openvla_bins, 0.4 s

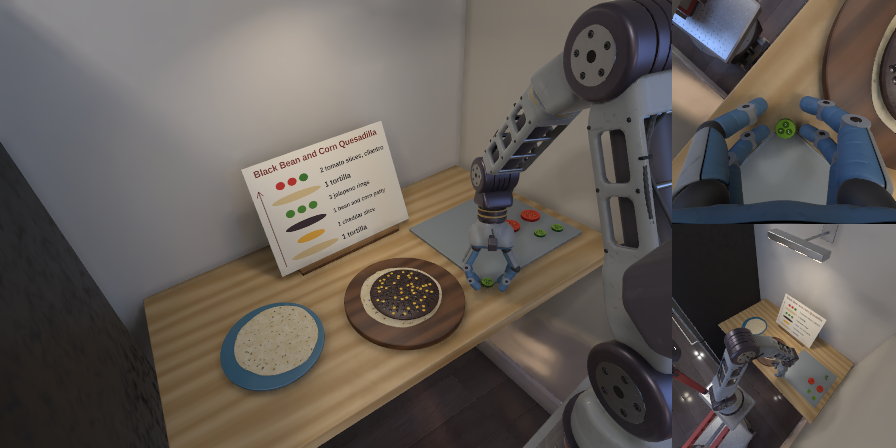R 352 131 896, 8 94 32, -95 -2 31, 35, tips 18 -26 146, 18 26 146, -18 27 147, -18 -26 147. Camera 698, -14 -81 -57

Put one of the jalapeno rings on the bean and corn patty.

129 131 131 122 127 133 69 128 129 128 128 127 128 128 127 128 128 131 128
